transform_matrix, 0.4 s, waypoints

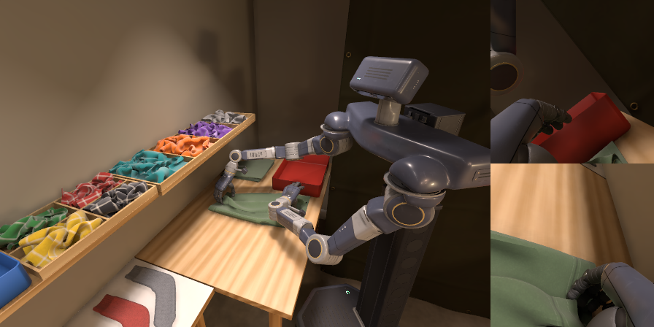R 548 -433 33, -9 -5 -99, 85 52 -11, 61, tips 15 9 124, 21 85 126, 4 84 126, -12 85 122, -27 87 109. L 185 -336 55, -44 -55 -71, 45 55 -70, 96, tips 15 8 123, 21 -106 124, 4 -106 125, -13 -107 122, -28 -103 103. Base. Camera 525 676 801, -7 -89 -46, -99 11 -6
right matrix: -0.519 0.850 -0.091 0.548 0.855 0.516 -0.053 -0.433 0.001 -0.105 -0.994 0.033; gripper: 0.061; thumb: 0.015 0.009 0.124; index: 0.021 0.085 0.126; middle: 0.004 0.084 0.126; ring: -0.012 0.085 0.122; little: -0.027 0.087 0.109
left matrix: -0.779 0.448 -0.440 0.185 0.627 0.552 -0.549 -0.336 -0.003 -0.703 -0.711 0.055; gripper: 0.096; thumb: 0.015 0.008 0.123; index: 0.021 -0.106 0.124; middle: 0.004 -0.106 0.125; ring: -0.013 -0.107 0.122; little: -0.028 -0.103 0.103
base: 0.000 0.000 0.000

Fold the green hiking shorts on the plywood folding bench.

right matrix: -0.511 0.854 -0.092 0.542 0.859 0.509 -0.052 -0.452 0.003 -0.106 -0.994 0.033; index: 0.021 0.084 0.126
left matrix: -0.772 0.423 -0.475 0.168 0.636 0.517 -0.572 -0.351 0.004 -0.744 -0.668 0.061; thumb: 0.016 0.009 0.123; little: -0.028 -0.105 0.102
